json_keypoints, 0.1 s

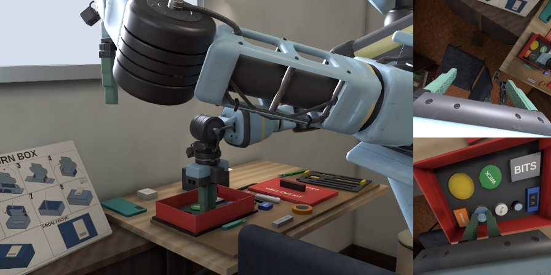R 550 -40 53, 0 0 -100, -24 -97 0, 19. L 490 296 376, 1 0 -100, 0 -100 0, 110. Base. Camera 3 867 438, 51 -84 -19, -86 -52 -1
{"right": {"points": [549.4, -39.9, 172.8, 554.4, -21.0, 52.9, 545.0, -58.7, 52.8]}, "left": {"points": [489.5, 295.6, 495.8, 490.4, 231.0, 375.6, 490.0, 361.0, 375.9]}, "base": [0.0, 0.0, 0.000]}

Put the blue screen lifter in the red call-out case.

{"right": {"points": [549.3, -39.9, 169.9, 554.2, -21.8, 49.9, 545.2, -57.9, 49.8]}, "left": {"points": [489.5, 295.6, 495.7, 490.3, 231.0, 375.5, 490.0, 361.0, 375.9]}, "base": [-0.1, -0.1, 0.000]}
